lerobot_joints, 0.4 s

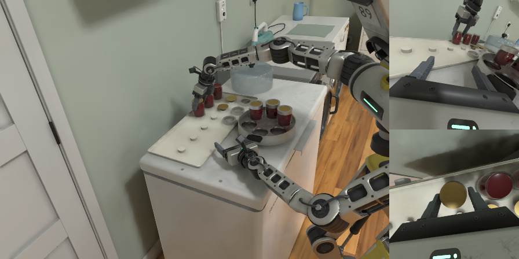R joints 96 55 -115 49 -84 58 28, 578 -558 918, 31 -20 -93, -54 -84 0, 64. L joints 48 -3 -78 65 -20 2 -114, 477 -261 898, 37 -93 -9, -93 -37 0, 90. Torso joints 402. Base. Camera 566 759 1619, 3 -84 -54, -99 3 -10
{"right_j1.pos": 96.2, "right_j2.pos": 54.7, "right_j3.pos": -115.0, "right_j4.pos": 48.5, "right_j5.pos": -84.0, "right_j6.pos": 58.1, "right_j7.pos": 27.7, "right_grip.pos": 59, "left_j1.pos": 47.9, "left_j2.pos": -3.1, "left_j3.pos": -77.9, "left_j4.pos": 65.5, "left_j5.pos": -19.6, "left_j6.pos": 2.1, "left_j7.pos": -114.4, "left_grip.pos": 82, "t1.pos": 402.0, "forward.pos": 0.0, "left.pos": 0.0, "turn_left.pos": 0.0}

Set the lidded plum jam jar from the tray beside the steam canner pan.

{"right_j1.pos": 97.2, "right_j2.pos": 55.3, "right_j3.pos": -115.1, "right_j4.pos": 49.9, "right_j5.pos": -84.6, "right_j6.pos": 58.6, "right_j7.pos": 28.4, "right_grip.pos": 43, "left_j1.pos": 47.9, "left_j2.pos": -3.1, "left_j3.pos": -77.9, "left_j4.pos": 65.6, "left_j5.pos": -19.6, "left_j6.pos": 2.1, "left_j7.pos": -114.4, "left_grip.pos": 82, "t1.pos": 402.1, "forward.pos": 0.0, "left.pos": 0.0, "turn_left.pos": 0.0}
